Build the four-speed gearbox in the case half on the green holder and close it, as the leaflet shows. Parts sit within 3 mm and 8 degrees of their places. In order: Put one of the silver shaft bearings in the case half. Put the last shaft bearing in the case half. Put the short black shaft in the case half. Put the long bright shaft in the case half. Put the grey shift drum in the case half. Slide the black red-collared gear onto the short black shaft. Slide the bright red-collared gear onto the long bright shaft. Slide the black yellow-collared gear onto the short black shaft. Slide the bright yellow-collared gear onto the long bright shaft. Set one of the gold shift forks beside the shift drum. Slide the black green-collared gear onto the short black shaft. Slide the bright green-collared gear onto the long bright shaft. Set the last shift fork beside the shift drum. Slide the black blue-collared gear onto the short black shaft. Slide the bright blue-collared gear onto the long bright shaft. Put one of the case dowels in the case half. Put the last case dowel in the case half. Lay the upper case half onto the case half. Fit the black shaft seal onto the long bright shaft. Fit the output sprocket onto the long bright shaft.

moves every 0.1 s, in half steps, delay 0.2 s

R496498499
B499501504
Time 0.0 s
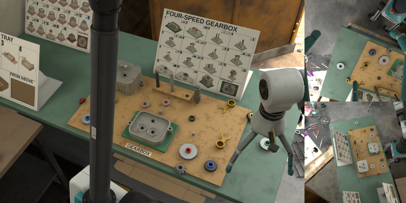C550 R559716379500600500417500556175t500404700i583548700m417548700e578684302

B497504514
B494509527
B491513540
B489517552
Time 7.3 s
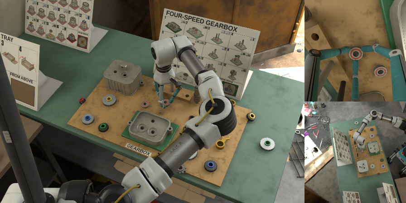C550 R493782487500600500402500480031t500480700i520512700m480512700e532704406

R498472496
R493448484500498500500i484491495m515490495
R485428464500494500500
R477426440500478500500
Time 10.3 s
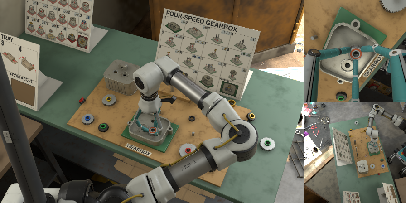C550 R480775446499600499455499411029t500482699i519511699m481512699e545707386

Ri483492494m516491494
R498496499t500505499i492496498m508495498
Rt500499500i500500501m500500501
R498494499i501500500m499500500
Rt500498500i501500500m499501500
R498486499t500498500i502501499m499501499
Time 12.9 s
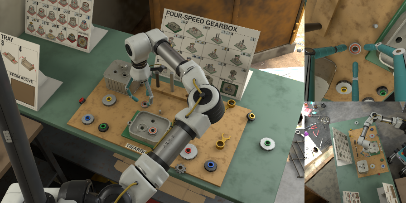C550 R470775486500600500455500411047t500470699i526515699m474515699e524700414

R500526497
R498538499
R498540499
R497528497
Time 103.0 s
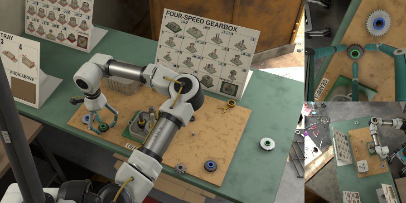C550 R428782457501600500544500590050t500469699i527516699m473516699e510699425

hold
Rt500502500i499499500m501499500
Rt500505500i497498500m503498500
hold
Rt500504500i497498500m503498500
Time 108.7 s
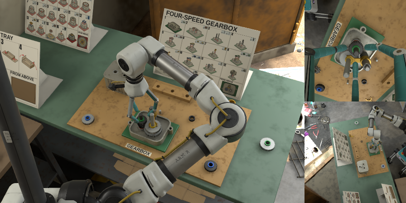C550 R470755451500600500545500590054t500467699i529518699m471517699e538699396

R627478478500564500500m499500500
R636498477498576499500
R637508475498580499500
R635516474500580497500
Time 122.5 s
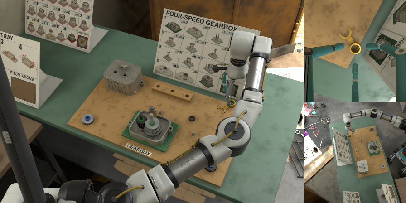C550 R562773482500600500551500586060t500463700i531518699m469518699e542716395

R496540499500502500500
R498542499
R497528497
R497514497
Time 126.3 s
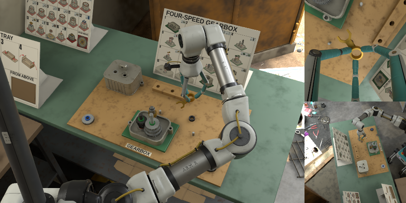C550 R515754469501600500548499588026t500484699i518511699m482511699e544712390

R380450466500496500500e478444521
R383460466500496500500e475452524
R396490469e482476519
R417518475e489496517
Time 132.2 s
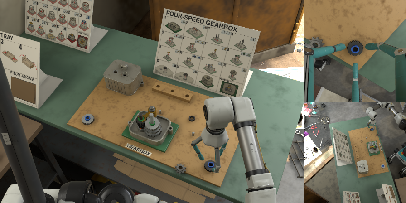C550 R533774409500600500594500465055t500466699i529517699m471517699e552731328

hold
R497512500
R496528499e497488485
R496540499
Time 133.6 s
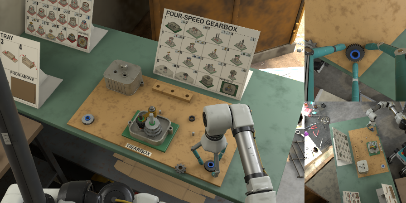C550 R533782409501600500594500465055t500466699i529517699m471517699e551730324

Re498460490
Re496456492
Re495454493
Re495456493
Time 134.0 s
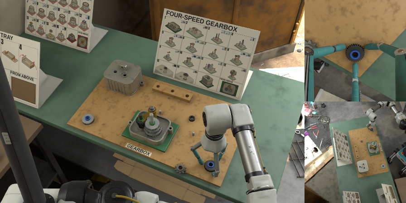C550 R533783410500600500594500465055t500466699i529517699m471517699e551725323

Re494454495
Re494456495
Re493454499
Re491452498
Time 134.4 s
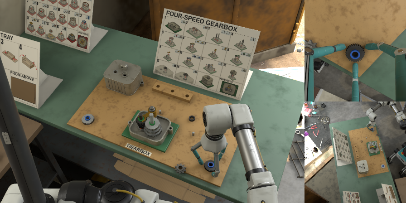C550 R533783409500600500594500465055t500466699i529517699m471517699e551717322

Re490448500
Re489444501
Re487442503
Re486440504
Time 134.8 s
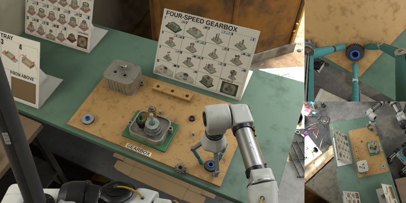C550 R533783409500600500594500465055t500466699i529517699m471517699e549709321

Re483438504
Re481434508
Re478432511
Rt500505500i496498500m504498500e481446510
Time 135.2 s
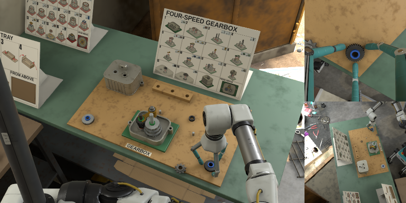C550 R533783409500600500594500465055t500466699i529517699m471517699e547699322

R498496499
Rt500505500i496498500m504497500
Rt500505500i497498500m504497500
Rt500505500i497498500m504497500
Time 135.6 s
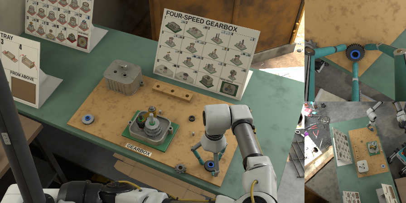C550 R533782409501600500594499465048t500470699i527516699m474516699e544689323

Rt500499500i497498500m504498500
Rt500499500i497498500m499500500
Rt500502500i500499500m501499500
R497498500t500510498i491495498m511494497
Rt500517495i482489494m520488493
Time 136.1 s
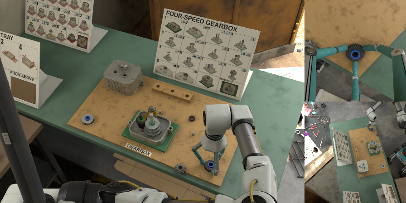C550 R533782409500600500594500465041t500473700i523513699m476514700e543689322

Rt500521493i475486491m525485490
Rt500513496i483490494m517489494
R497486497
R497466497t500514496i481489493m519487493
R489436504t500517495i479488492m522486492
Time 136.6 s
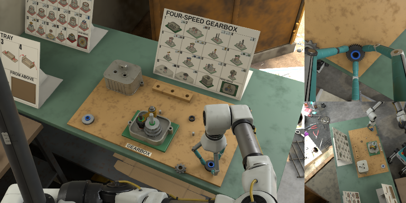C550 R533782410500600500594500465038t500475699i522513699m478514699e543689323

R477408512t500519494i476487491m524485491
R457394524500504500500
R437392539500512500500t500518495i477486492
R416404552500522500500
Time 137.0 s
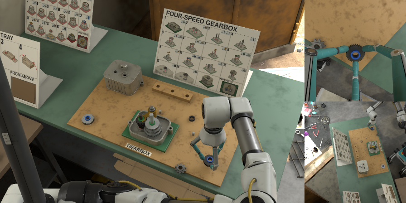C550 R531772411500600500594500465037t500476698i521513699m478514699e543687322

R402418562500528500500e506472590
R393432567500532500500e491448599
R387440571500536500500e471426601
R385444574502536501500e453412598
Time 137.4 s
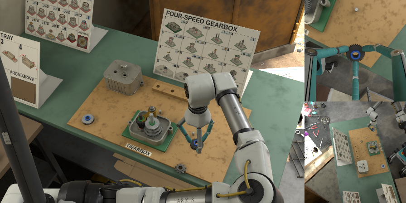C550 R518757420501600500589499454037t500476699i521513699m478514699e543684332

R384448575502536501500e440406595
R382450577503536503500e428408594
R381450575503536503500e434430596
R381456575503538503500e449460603
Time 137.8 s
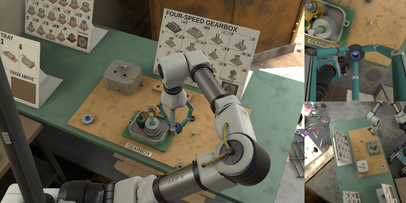C550 R502749430501600499579498438037t500476699i521513699m478514699e536669349

R381466575503538503500e461486610
R390492570502532501500e474506613
R405524559502522501500e486524608
R432548542502512501500e503540588
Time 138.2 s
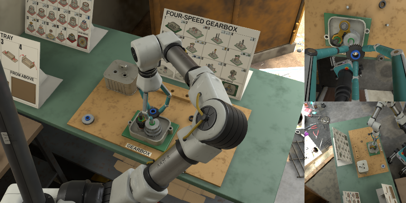C550 R480742444501600499562499421037t500476699i521513699m478514699e525658366

R461556522i476487492m525484491e514544561
R482544509
R492524501
hold
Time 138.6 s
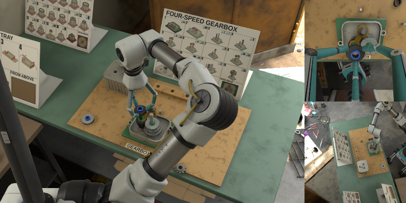C550 R470750451501600499556499417037t500476699i521513699m478514699e523662381

hold
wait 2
R500504497
R501512498
R501522498
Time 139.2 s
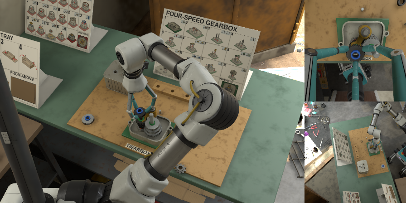C550 R469752452500600500556499417037t500476699i521513699m478514699e524664383

R498528499
R498532499
R498532499
R500522497
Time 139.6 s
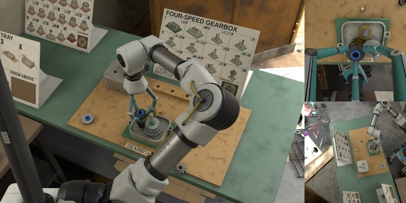C550 R469755452500600500556499417037t500476699i521513699m478514699e524665384

hold
R497500497
hold
hold
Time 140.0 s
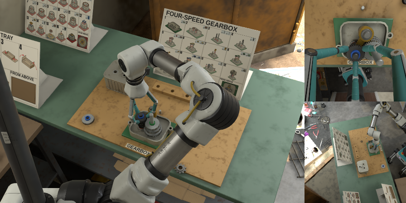C550 R470760452500600500556499417037t500476699i521513699m478514699e525666385

hold
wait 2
Rt500513497i482490494m519488494
R498496499t500504499i494497498m506496498
Rt500499500i501500500m499500500
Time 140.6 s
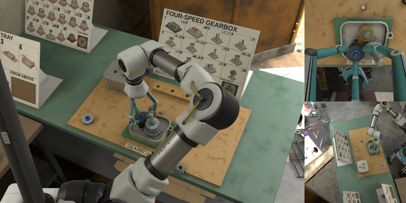C550 R469760452500600500556499417037t500476699i521513699m478514699e525666385

R498492499t500499500i501501500m499501500
R497480497t500499500i501501500m499501500
R497464497t500498500i502501500m499501500
R497440497t500497500i503501500m497501500
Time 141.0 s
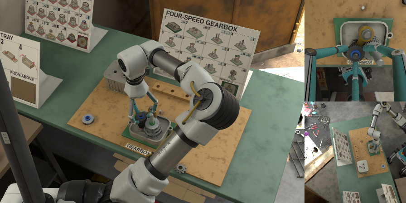C550 R470760452500600500556499417042t500474699i523514699m476515699e525666385

R497424497t500496500i503501500
R498422499
R497434497t500498500i502501500
R497458497
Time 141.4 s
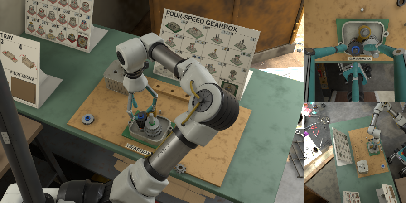C550 R469750452500600500556500417048t500470699i526516699m473516699e524664382

R497478497
hold
hold
hold
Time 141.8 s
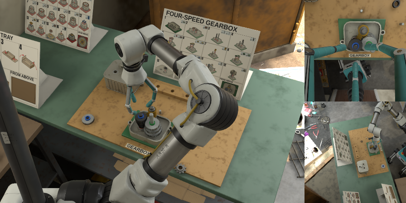C550 R469744452500600500556500417050t500469699i527516699m473516699e523662381

B500500501
B501501510
B502502526
B504504542
B505506555
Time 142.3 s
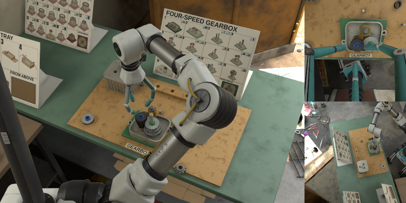C550 R468744452500600500557500418050t500469699i527516699m473516699e522662382

B505507561
B505507562
B505506556
B504504545
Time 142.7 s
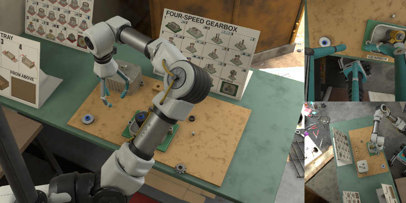C550 R441744463501600500571499429050t500469699i527516699m473516699e508661401

B503502529
B501500512
hold
hold
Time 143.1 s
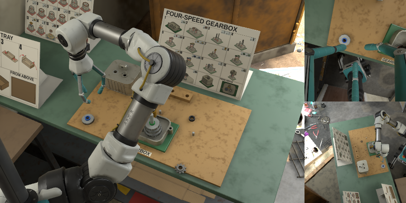C550 R422744468501600500578499438050t500469699i527516699m473516699e495662416

hold
hold
hold
hold
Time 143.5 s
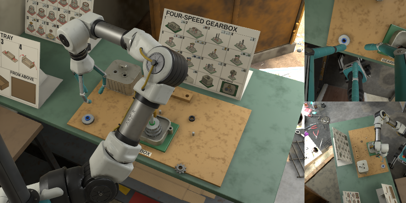C550 R423744468500600500578500438050t500469699i527516699m473516699e495662416

hold
R497500497500502500500t500498500i501500500m499500500
R493512496500516500500t500494500i504502500m495502500
R487526497500534500500e494510516
R478544498500554500500e491514526
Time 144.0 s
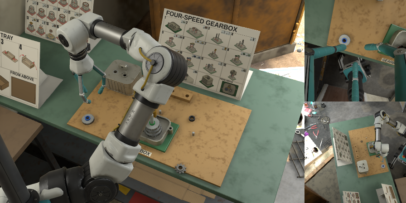C550 R423744468500600500578500438051t500468699i528516699m473516699e495662416

R474556500500568500500m499501500e491522536
R472562500503576500500e487522538
R470564499503578500500e487526541
R470566499502580501500e486530543
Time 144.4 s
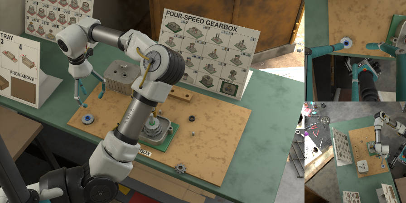C550 R420749468501600500564499423060t500463699i531518699m468518699e493663419

R468568497502578501500e487538547
R470568499500570500500e486540548
R470568499500558500500e485544550
R477562499500538500500e490538541
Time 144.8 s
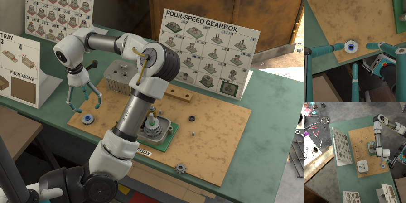C550 R415761468501600500519500402060t500463699i531518699m468518699e490667426

R484552497
R493532496502506501500
hold
R500504497
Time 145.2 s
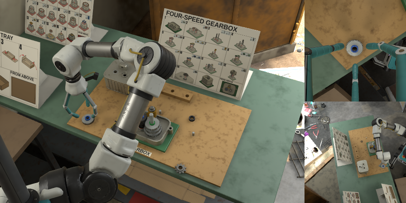C550 R411772468501600499493500400060t500463699i531518699m468518699e488672433

hold
hold
hold
R498512499
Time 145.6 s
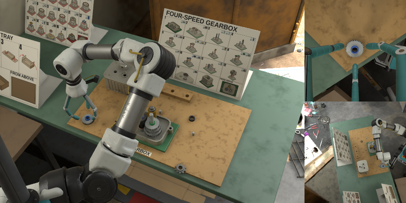C550 R411775468500600500492500400060t500463699i531518699m468518699e488673433

R496528499
R496540499
R498542499
R500528497
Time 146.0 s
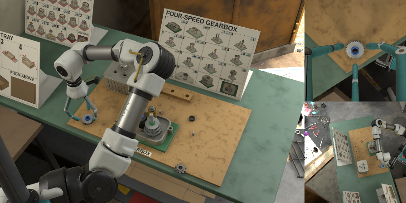C550 R411778468500600500492500400060t500463699i531518699m468518699e487673434

R500514497
hold
hold
hold
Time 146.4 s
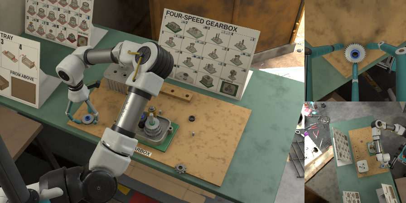C550 R411782468500600500492500400060t500463699i531518699m468518699e486675436

Rt500502500i498499500m502499500
Rt500504500i496498500m504498500
hold
Rt500504500i497498500m504498500
Rt500504500i497498500m504498500
Ri497498500m504497500
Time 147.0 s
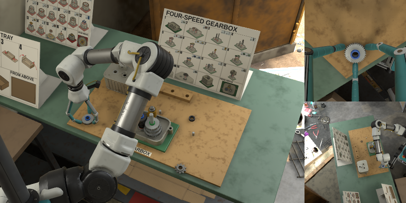C550 R411783468500600500492500400053t500467699i528516699m472516699e486675436

Rt500504500i497498500m504497500
Rt500499501i500500501m501499500
Rt500506499i491495498m510495497
Rt500514496i482489494m519489494
R500496497t500520494i475486491m525485491
R501482496t500518495
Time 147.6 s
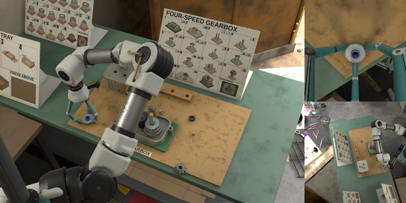C550 R411782468500600500492500400048t500469700i526515700m474515700e486675436

R508464494500502500500i477487492
R533446485500510500500
R559434476500524500500e568500449
R584430468500544500500
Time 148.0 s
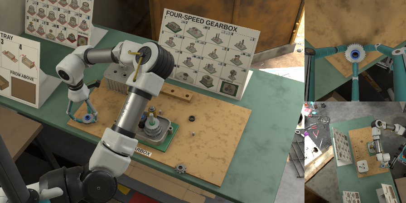C550 R411781468500600500492500400043t500472698i524514699m475515699e487674435

R599430465500564500500
R603432463500576500500
R604432462498582499500
R606432460500584497500e587532413
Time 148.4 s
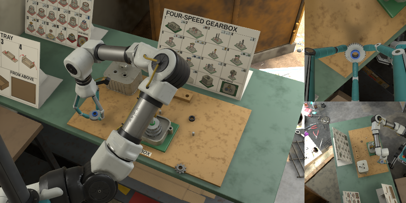C550 R423770464500600500471500404043t500472698i524514699m475515699e500674424

R607432461500584497500e583542415
R607434461500584497500
R607432461498584499500
R607432461498586499500
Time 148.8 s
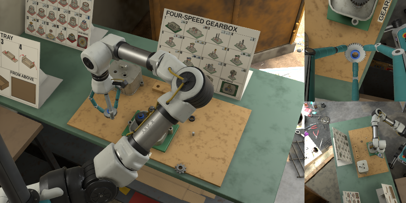C550 R439761459500600500435500424043t500472698i524514699m476515699e515678409

R607432461498586499500
R607434461500586497500e550580448
R604438462500582497500e543582458
R596456465498564496500e533570463
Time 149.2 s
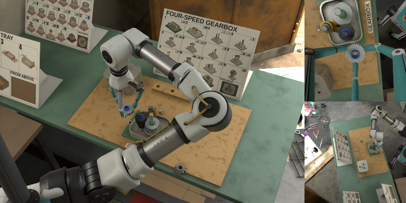C550 R459749453499600501405499469043t500472698i524514699m475515699e527689396

R581478471497542497500e525540451
R556504479498522496500e514508449
R533522485e508486447
R515522491500504497500e502486466
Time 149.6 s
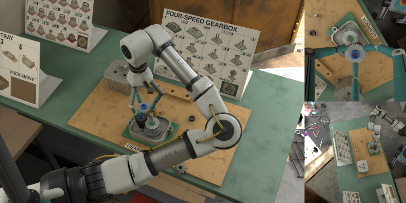C550 R474741448499600501400499504043t500472698i524514699m476515699e534701388

hold
R500502497
hold
hold
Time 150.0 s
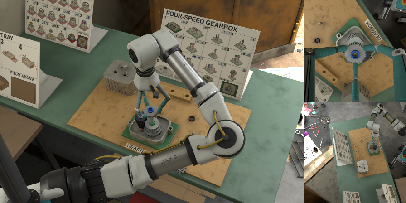C550 R480745446501600500401501511043t500472698i524514699m476515699e535699381

hold
R498504499e501498493
R498514499e500492487
R497522497e498488483
R497528497e500488482
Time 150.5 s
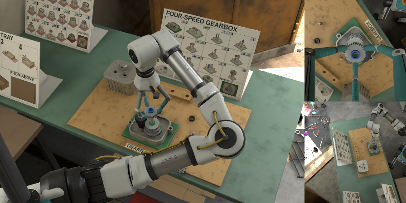C550 R480745446501600500401501511043t500472698i524514699m476515699e535699381

R498544499e501496483
R498558499
R500558497
R500546497
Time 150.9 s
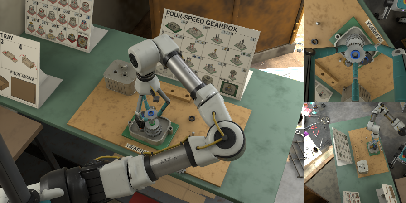C550 R480751446501600500401501511043t500472698i524514699m476515699e534696378

R498526496
hold
hold
hold
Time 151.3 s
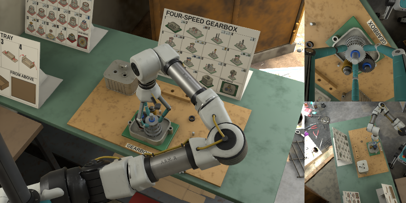C550 R480759446501600500401501511043t500472698i524514699m475515699e535697377

hold
Rt500512497i482491495m519488494
R498494499t500504499i494497498m506496498
Rt500499500i501500500m499500500
R498490499t500499500i501500500m499501500
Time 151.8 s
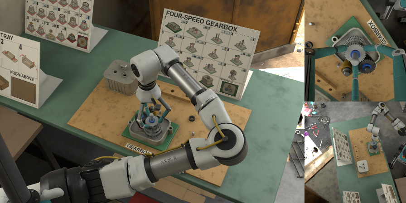C550 R480760446501600500401501511044t500472698i524515699m475515699e535697376

R500478497t500498500i502501500m499501500
R507466498t500498500i502501500m499501500
R531464497t500497500i503502500m498501500
R559472497i503501500m497502500
